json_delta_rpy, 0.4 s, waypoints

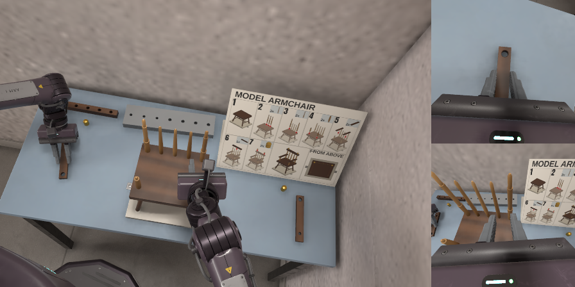R 504 -217 315, 73 35 -59, 43 -90 0, 26. L 449 228 17, -50 -28 -82, -48 88 0, 24. Base. Camera 147 -315 1191, 44 9 -89, 39 -91 10

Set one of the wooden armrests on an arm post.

{"right": {"position": {"x": 0.2, "y": -0.1, "z": -0.1}}, "left": {"position": {"x": -24.9, "y": -0.9, "z": 40.8}, "rotation": {"roll": 0.0, "pitch": -0.1, "yaw": 0.0}, "grip": 0.00}, "base": {"forward": 0.1, "left": 0.0, "turn_left": 0.0}}
